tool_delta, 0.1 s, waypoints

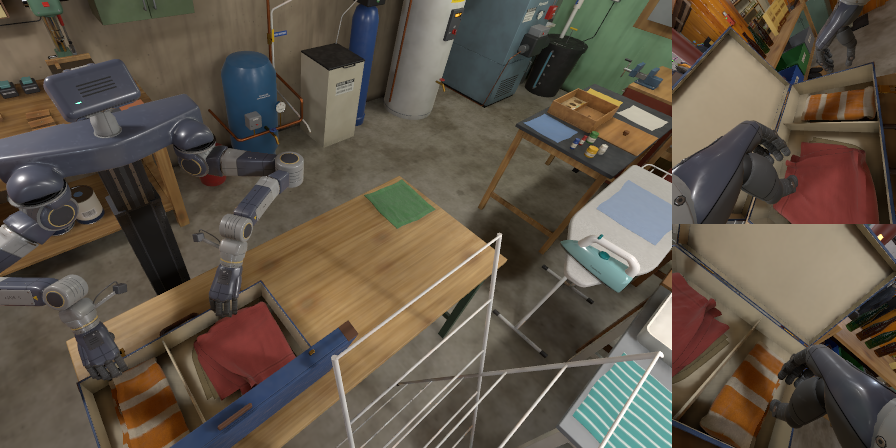R -499 1003 383, 0 100 0, 62 0 -79, 31, tips 15 24 124, 21 70 126, 4 70 125, -12 71 121, -27 72 109. L -240 934 530, 0 100 0, 20 0 98, 29, tips 15 -24 124, 21 -69 126, 4 -69 126, -13 -70 122, -28 -71 110. Base. Camera 1235, 6 73 68, 100 -9 0

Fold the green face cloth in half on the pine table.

R506503502499500499501t500498500i500501500m500502500l500502500 L497502505500500499501t500502500i500498500m500499500r500498500l500498500 B499500500
